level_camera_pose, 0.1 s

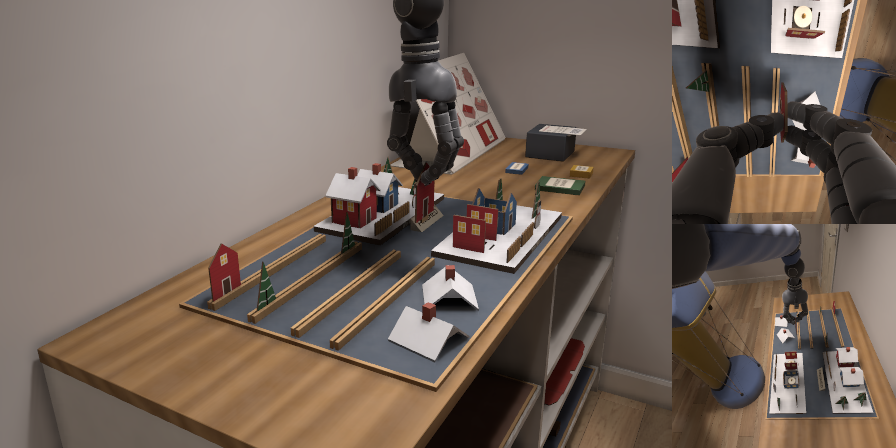R 136 310 1020, 5 100 -3, 84 -6 -54, 0, tips 0 -9 176, 15 10 178, -15 10 178. Base. Camera 513, -1 37 93, 100 4 0
R534577505505600497584494446000t500500500i500500500m500500500 B500500500

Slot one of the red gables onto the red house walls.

R545574511506600496584493446000t500524487i500482491m500481491
